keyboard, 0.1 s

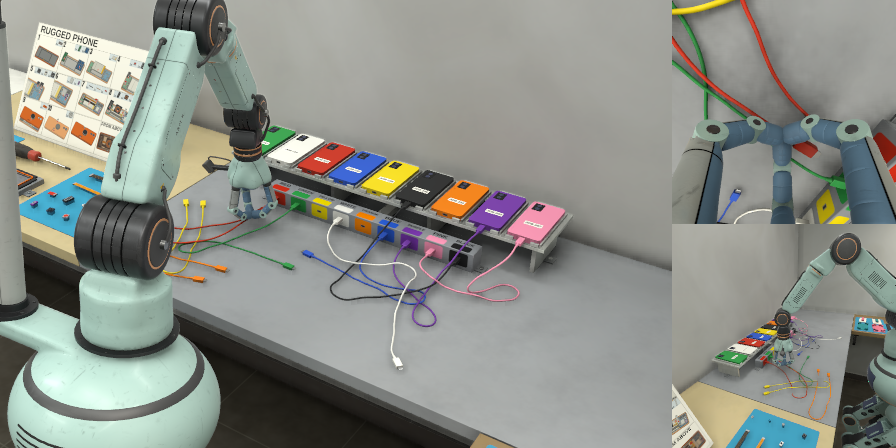R -187 991 1633, 0 100 -1, 68 1 73, 0, tips 0 -8 131, 7 2 132, -7 2 132. Base. Camera 1019, 0 53 85, 100 0 0

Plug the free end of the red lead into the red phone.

> d8 r2 w2 q1 middle 1 0 0
